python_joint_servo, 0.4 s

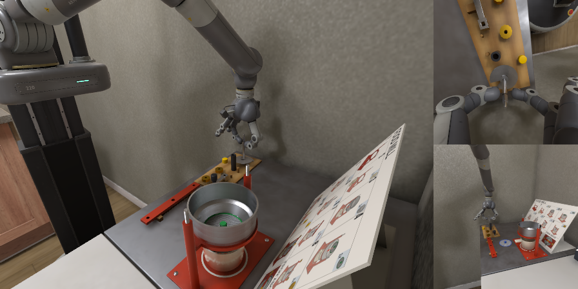R joints -27 68 39 83 -64 56 -105, 426 500 80, -4 1 -100, -99 12 4, 20, tips 0 -23 158, 30 121 160, 0 20 160, -30 125 157. Torso joints 899. Base. Camera 943 -73 426, -69 59 -41, 67 74 -5
arm.servo_j([-0.478, 1.189, 0.685, 1.446, -1.114, 0.980, -1.839])
arm.gripper.move(0.020)
arm.move_thumb(0.000, -0.023, 0.158)
arm.move_index(0.030, 0.121, 0.160)
arm.move_middle(0.000, 0.020, 0.160)
arm.move_ring(-0.030, 0.125, 0.157)
torso.move(0.899)
base.move(0.000, 0.000, 0.000)

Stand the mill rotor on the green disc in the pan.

arm.gripper.move(0.008)
arm.move_thumb(0.000, -0.017, 0.158)
arm.move_index(0.030, 0.124, 0.156)
arm.move_middle(0.000, 0.014, 0.160)
